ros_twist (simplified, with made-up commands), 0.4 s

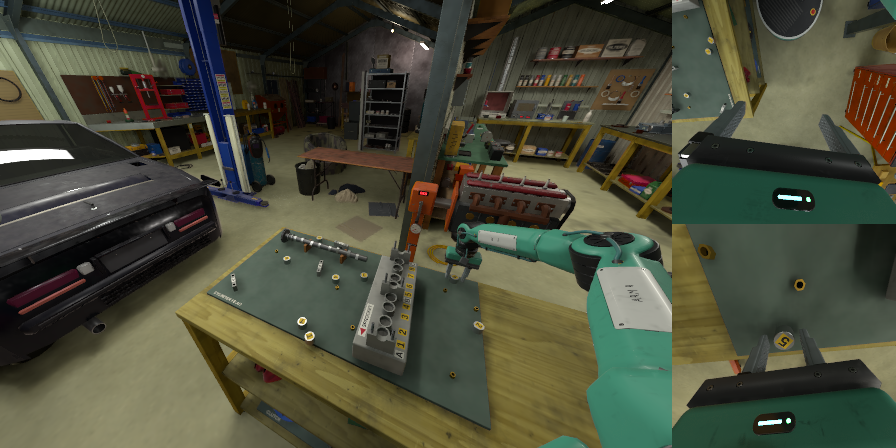R 628 -646 40, 0 0 -100, 60 80 1, 45. L 378 296 573, -1 0 -100, -57 82 1, 110. Base. Head -16 32. Camera 141 -25 676, 82 -23 -53, -27 -96 0

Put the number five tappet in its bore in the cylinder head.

right_twist: {linear: {x: 0.001, y: -0.002, z: 0.000}, angular: {x: -0.01, y: 0.01, z: 0.00}}
right_gripper: {position: 0.000}
left_twist: {linear: {x: 0.000, y: 0.000, z: 0.000}, angular: {x: 0.00, y: 0.00, z: 0.00}}
left_gripper: {position: 0.110}
cmd_vel: {linear: {x: 0.000, y: 0.000}, angular: {z: 0.000}}
head: {pan: 0.00, tilt: 0.00}
